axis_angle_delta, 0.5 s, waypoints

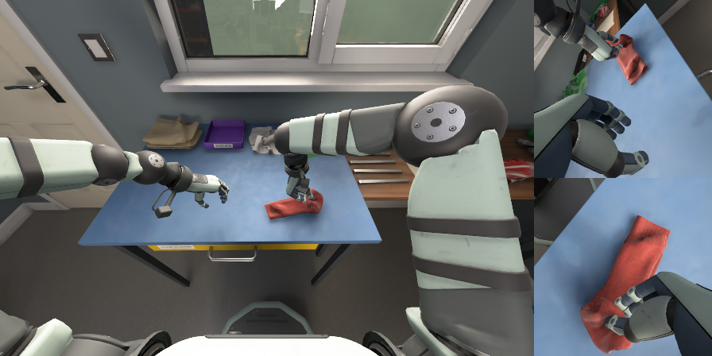R 453 -131 863, -16 -74 -65, 14 64 -76, 1, tips 14 31 105, 18 46 106, 3 43 106, -11 38 102. L 422 155 888, 1 -1 -100, -43 90 -1, 36, tips 13 -15 104, 18 -64 105, 3 -63 105, -11 -64 102. Base. Head 0 49. Camera 132 2 1328, 66 0 -75, 0 -100 0

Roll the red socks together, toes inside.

right position: 0.2 1.0 -1.2; rotation: -0.87 0.20 0.44 3.8; gripper: 0.0; thumb: 0.0 1.6 -0.6; index: -0.1 -1.0 -0.4; middle: 0.1 -0.6 -0.3; ring: 0.0 0.0 0.0
left position: 0.0 -0.1 0.0; gripper: 3.6; thumb: 0.0 0.1 0.0; index: 0.0 0.0 0.0; middle: 0.0 0.0 0.0; ring: 0.0 0.0 0.0
base: 0.0 0.0 0.0
